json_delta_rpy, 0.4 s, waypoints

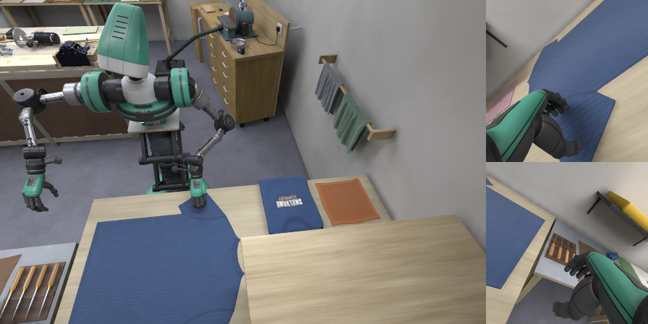R 492 -394 199, 11 5 -99, 98 -20 10, 60, tips 15 9 124, 21 85 126, 4 84 125, -12 85 122, -28 87 109. L 463 224 42, 1 0 -100, -100 1 -1, 61, tips 15 -9 124, 21 -84 125, 4 -85 125, -12 -85 121, -28 -87 109. Base. Camera 1129 353 1126, -63 10 -77, 13 99 2

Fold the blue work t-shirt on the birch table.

{"right": {"position": {"x": 17.5, "y": -4.3, "z": -50.0}, "rotation": {"roll": -1.0, "pitch": 0.6, "yaw": -1.1}, "thumb": {"thumb_x": 0.1, "thumb_y": 0.0, "thumb_z": 0.0}, "index": {"index_x": 0.0, "index_y": 0.2, "index_z": 0.0}, "middle": {"middle_x": 0.0, "middle_y": 0.7, "middle_z": 0.3}, "ring": {"ring_x": -0.1, "ring_y": 0.7, "ring_z": 0.0}, "little": {"little_x": 0.0, "little_y": 0.7, "little_z": 0.3}}, "left": {"position": {"x": 0.0, "y": 0.0, "z": -0.6}, "thumb": {"thumb_x": -0.1, "thumb_y": 0.4, "thumb_z": -0.3}, "index": {"index_x": 0.0, "index_y": -0.2, "index_z": 0.0}, "middle": {"middle_x": -0.7, "middle_y": 0.2, "middle_z": 0.0}, "ring": {"ring_x": 0.0, "ring_y": -0.6, "ring_z": 0.0}, "little": {"little_x": 0.0, "little_y": -0.3, "little_z": 0.5}}, "base": {"forward": -0.1, "left": 0.0, "turn_left": 0.0}}
